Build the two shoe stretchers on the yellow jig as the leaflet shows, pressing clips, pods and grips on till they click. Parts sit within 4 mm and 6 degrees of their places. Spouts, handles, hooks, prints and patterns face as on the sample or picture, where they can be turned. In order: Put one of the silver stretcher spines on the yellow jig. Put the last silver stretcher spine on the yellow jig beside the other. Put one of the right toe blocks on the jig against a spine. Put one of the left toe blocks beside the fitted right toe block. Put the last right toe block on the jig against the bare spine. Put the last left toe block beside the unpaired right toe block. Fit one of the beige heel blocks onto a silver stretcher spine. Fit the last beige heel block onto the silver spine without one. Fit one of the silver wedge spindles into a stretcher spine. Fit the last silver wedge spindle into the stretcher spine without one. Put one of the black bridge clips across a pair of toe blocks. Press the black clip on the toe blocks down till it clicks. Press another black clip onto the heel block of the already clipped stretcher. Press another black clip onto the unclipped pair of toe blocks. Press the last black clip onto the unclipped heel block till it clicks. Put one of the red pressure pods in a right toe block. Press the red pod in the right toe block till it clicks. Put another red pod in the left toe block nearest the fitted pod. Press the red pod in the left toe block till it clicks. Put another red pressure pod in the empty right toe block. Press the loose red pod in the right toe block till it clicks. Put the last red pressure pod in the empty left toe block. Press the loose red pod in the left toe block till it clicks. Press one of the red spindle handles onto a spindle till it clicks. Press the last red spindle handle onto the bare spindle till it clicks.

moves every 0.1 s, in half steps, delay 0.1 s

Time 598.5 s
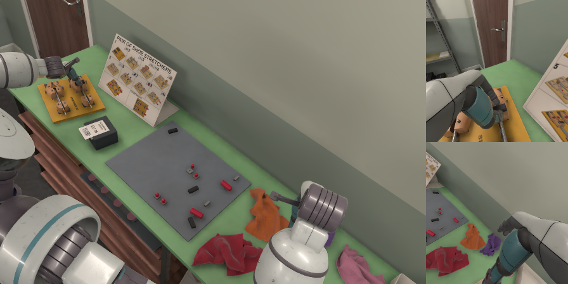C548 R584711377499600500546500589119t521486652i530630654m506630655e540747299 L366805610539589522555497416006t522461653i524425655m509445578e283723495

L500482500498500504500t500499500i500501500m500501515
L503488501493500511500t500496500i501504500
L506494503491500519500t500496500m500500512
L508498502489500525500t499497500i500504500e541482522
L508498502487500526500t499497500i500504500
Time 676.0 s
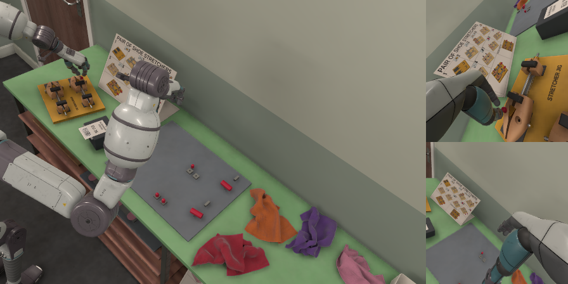C548 R483711470499600500546500589119t521486652i530630654m506630655e439747392 L365803623505597524400505501000t522455653i524428655m509446593e234702602

L502498503493500500500t500496500i501505500e609344473
L496496509t500499500e589386473
L496496505t500493497i501508497m500500498
L494502501499498503500t501484495i502516494m500501496
L497502502t502479492i503520491
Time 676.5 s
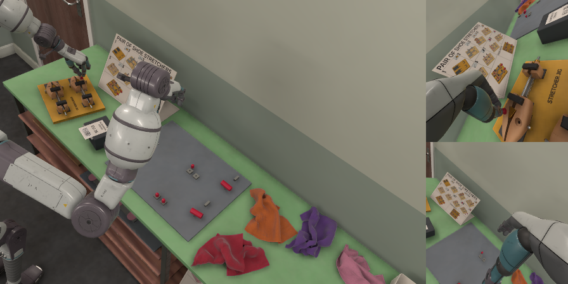C548 R484711469499600500546500589119t521486652i530630654m506630655e439747392 L366803623505598519400505501000t522451653i525434655m509446593e252677598

Lt501488496i502512496m500500496
L502500499500500500500t501496499i501504499m500500496
L502494496t501500499i501501500m500500496
L501484497m500500496
L500484500t500499499e487500501
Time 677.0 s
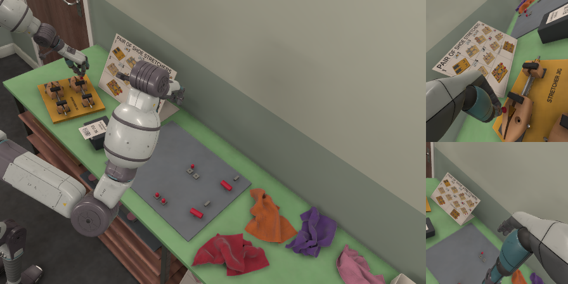C548 R483711470499600500546500589119t521486652i530630654m506630655e439747392 L365803624505598518400505500000t521450653i525434655m509446586e252677598

Lm500499499
L499500498
Lm500500501
Lm500500501
L500500500
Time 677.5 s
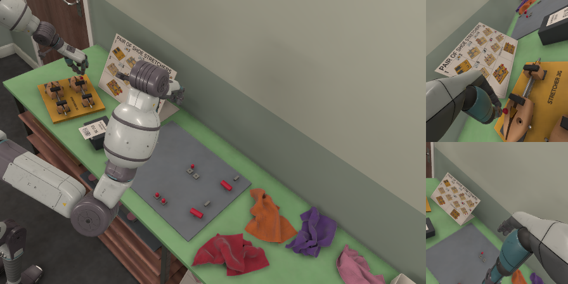C548 R483711470499600500546500589119t521486652i530630654m506630655e439747392 L365801623505598518400505500000t521451652i526434655m509445584e251676598

hold
B500499500
L498500501i500502499
hold
L500500500
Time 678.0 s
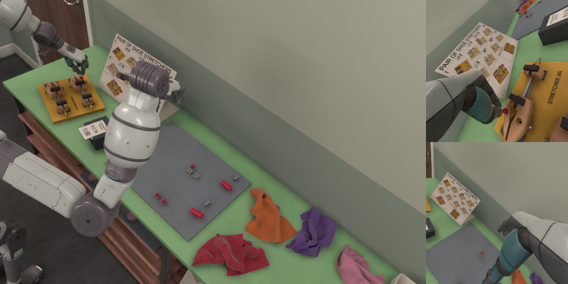C548 R483711470499600500546500589119t521486652i530630654m506630655e439747392 L365801623505598518400505500000t521451652i526434655m509445585e251677598

hold
hold
L500498500i500501500m500500501e489510502
Lt500503500i499495500m500500504e488512503
Lt500510501i498489501m500500507
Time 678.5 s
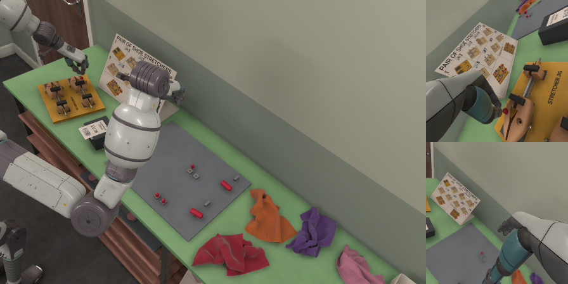C548 R483711470499600500546500589119t521486652i530630654m506630655e439747392 L365801623505598518400505500000t521451652i525434655m509445585e250677598

L500498500t500512501i498487500m500500507
hold
hold
hold
hold
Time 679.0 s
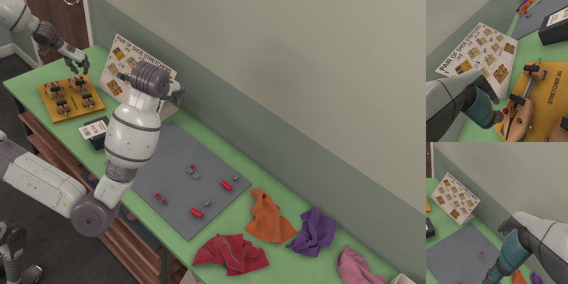C548 R483711470499600500546500589119t521486652i530630654m506630655e439747392 L365800623505598518400505500010t521463653i523421655m509446593e249678599

Le512486497
B500499500
L501498502
hold
hold
L498500501
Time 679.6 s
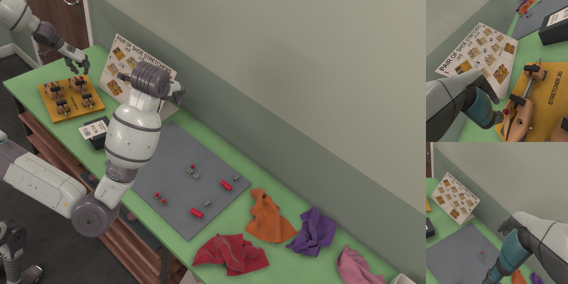C548 R484711470499600500546500589119t521486652i530630654m506630655e440747392 L366800623505598518400505500010t521463653i523421655m509446593e250676598

hold
L500500500500500500500
hold
L500500500
hold
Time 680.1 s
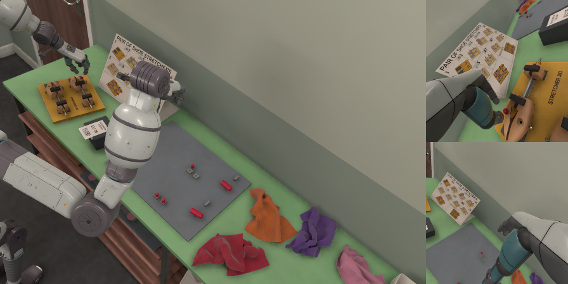C548 R484711470499600500546500589119t521486652i530630654m506630655e440747392 L365800624505598518400505500010t521463653i523421655m509446593e250676598

hold
hold
L500496500e491506501
Le489508502
hold
hold
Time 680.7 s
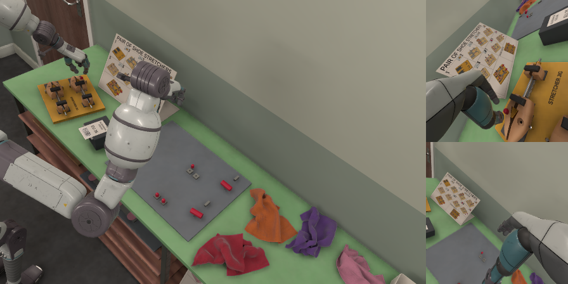C548 R484711470499600500546500589119t521486652i530630654m506630655e440747392 L365800624505598519400505500010t521463653i523421655m509446593e249677598

L500500500
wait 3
Le512486497
L498500501 B500499500
hold
hold
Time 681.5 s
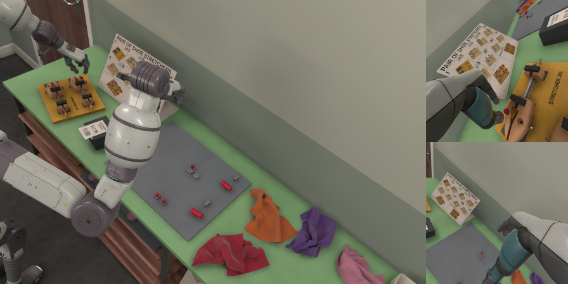C548 R484711470499600500546500589119t521486652i530630654m506630655e440747392 L365800624505598519400505500010t521463653i523421655m509446593e250676598

hold
hold
hold
hold
hold
L500500500496490500500t500497500i500502500e497506502
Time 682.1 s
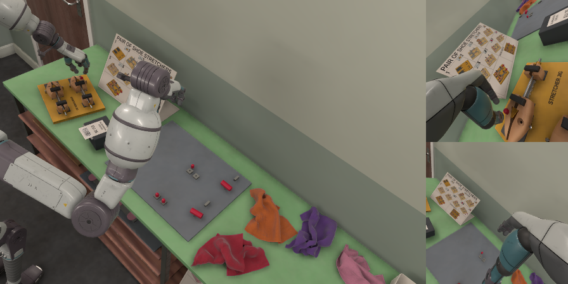C548 R484711470499600500546500589119t521486652i530630654m506630655e440747392 L365800624505598519400505500010t521463653i523421655m509446593e250676598

L500500500492480498500t500494500i500505500e482518506
L501500502489474497500
L502502503489474497500t501495500i501506500
L499516503490474499500t500495500i501506500
L499524503492474498500t500495500i501505500
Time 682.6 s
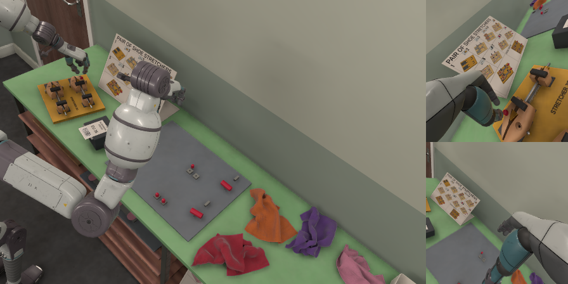C548 R484711470499600500546500589119t521486652i530630654m506630655e440747392 L365800623503599512401505484002t521458653i524425655m509446593e247680599

L499520503492474498500t500495500i501506500
L499512503491474496500t500495500i501506500
L501506502491474496500i500504500
L498508501492476498500t500493498i501507498m500500499
L500508500495484499500t501485495i502515495m500500496
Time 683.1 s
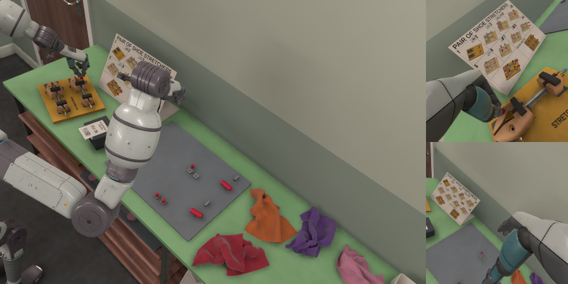C548 R484711470499600500546500589119t521486652i530630654m506630655e440747392 L365804624503600505408505461000t522451654i525433656m509446593e241692601

L502510499t502483494i503516494
L500516500t501491497i502509497m500500496
L500518500t501492498i501508498m500500496
L499524498t502484494i502516494m500500496
L500532500t503476491i504524490m500500496
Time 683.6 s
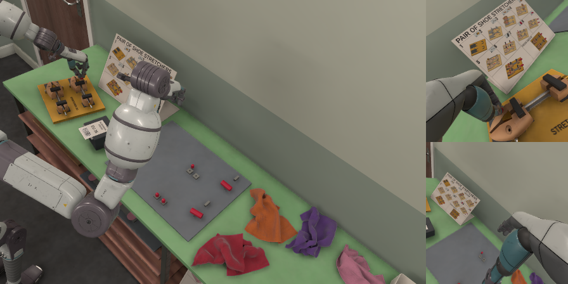C548 R484711469499600500546500589119t521486652i530630654m506630655e440747392 L365806624504600503411505455000t521449653i526435655m509445588e240696602

L498538501t503477491m500500496
L498544501m500500496
L499546503t504479492i504522491m500500496
Lm500499497
hold
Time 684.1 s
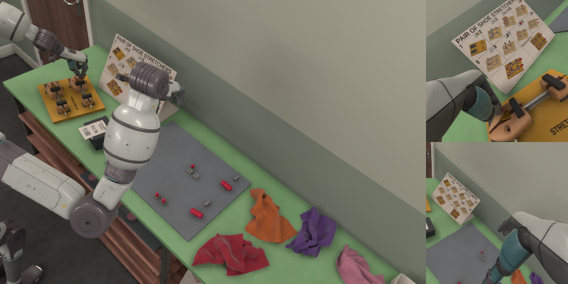C548 R483711469499600500546500589119t521486652i530630654m506630655e440747392 L366806623505600503411506455000t520448653i525435655m509445581e240697602

hold
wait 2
L498530501
L498514501
L499494503t503488495i502513494m500501503e502480499
L498472501t502503499i499494500m500501509e498468497
